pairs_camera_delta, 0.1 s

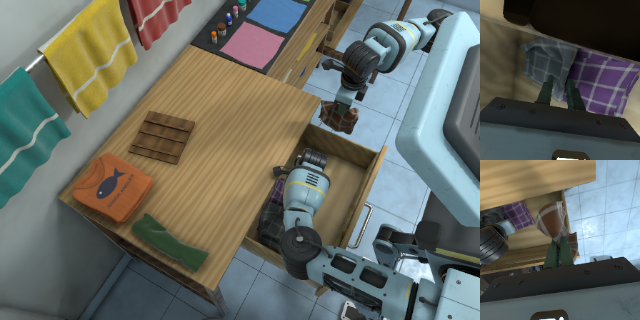R 310 -155 1088, 2 48 88, 48 -77 41, 4. L 161 156 1191, -25 72 65, 41 -53 74, 25. Base. Camera 1811, -2 -48 -88

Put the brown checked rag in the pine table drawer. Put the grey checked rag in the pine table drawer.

R: grip=+1 | L: position x=+2 y=-9 z=-14 rotation rx=+2.6 ry=+1.5 rz=-0.3 grip=+3
